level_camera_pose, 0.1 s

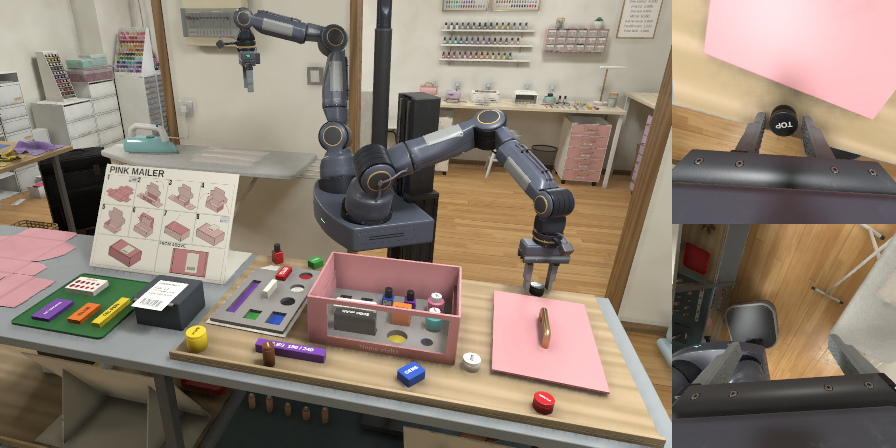R -312 221 1742, 0 100 0, -27 0 96, 110. L 514 622 1041, 0 100 0, -100 0 2, 45. Base. Camera 655, 0 40 92, 100 0 0
R422555686500600500473500596110 L629655510500600500400500502045 B500500500

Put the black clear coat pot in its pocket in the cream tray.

L629656510500600500400500502005
